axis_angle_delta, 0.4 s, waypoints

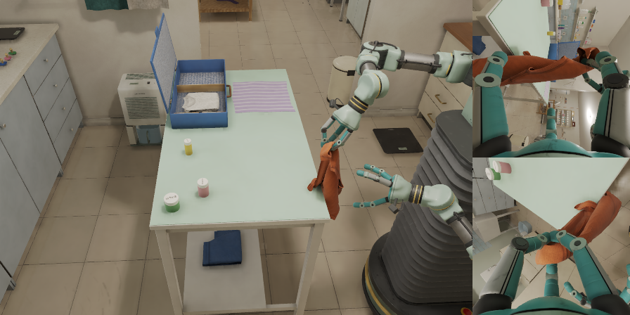R 611 -11 1050, 54 20 -82, -84 22 -50, 0, tips 0 -7 146, 6 0 147, -7 6 148. L 496 76 960, 86 -49 -12, 34 38 86, 142, tips 0 82 147, 71 -40 147, -71 -41 146. Base. Camera 944 952 1855, -2 -75 -66, -100 4 -1

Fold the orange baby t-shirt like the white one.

right position: -0.3 0.0 0.5; gripper: 4.7; thumb: 0.0 3.0 -2.3; index: -3.7 -1.8 -3.7; middle: 3.8 -2.4 -3.9
left position: 0.0 -0.1 0.0; index: 0.0 0.0 0.0; middle: 0.0 -0.1 0.0
base: 0.0 0.0 0.0
